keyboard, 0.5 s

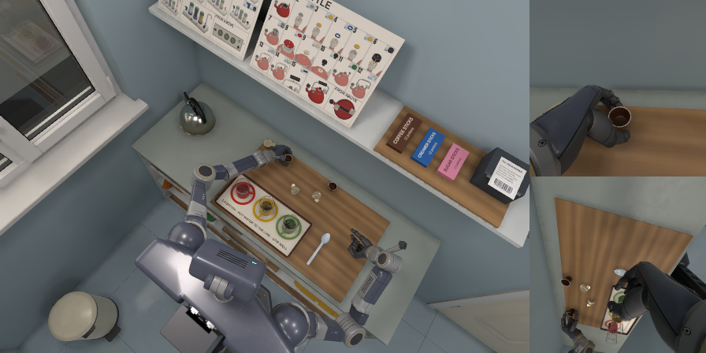R 441 1317 358, -43 34 83, 15 94 -30, 13, tips 15 27 124, 15 67 125, 7 43 74, -10 40 66, -21 39 60. L 201 1498 801, 55 83 -8, -26 7 -96, 44, tips 16 -15 125, 24 -75 126, 6 -74 126, -10 -42 57, -22 -41 52. Base. Camera 2347, 5 91 42, 100 -5 0

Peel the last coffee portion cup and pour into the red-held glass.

L> z17 index 1 -2 1 middle 1 -1 0 ring 0 1 6 little 0 2 5
